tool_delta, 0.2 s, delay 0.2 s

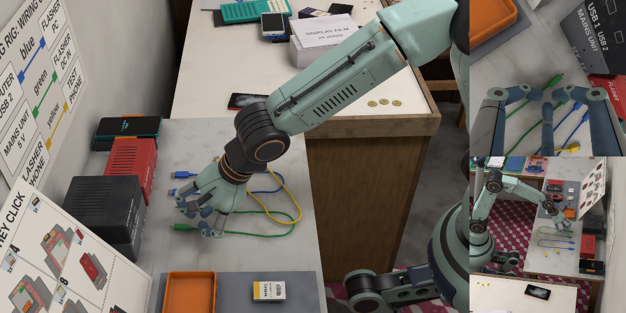R -107 705 601, -49 87 5, -33 -24 91, 16, tips 0 -17 132, 13 8 132, -14 7 132. Camera 1535, -3 67 74, 100 5 0

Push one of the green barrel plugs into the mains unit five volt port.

R501499511500500500501t500501500i500500500m499500500
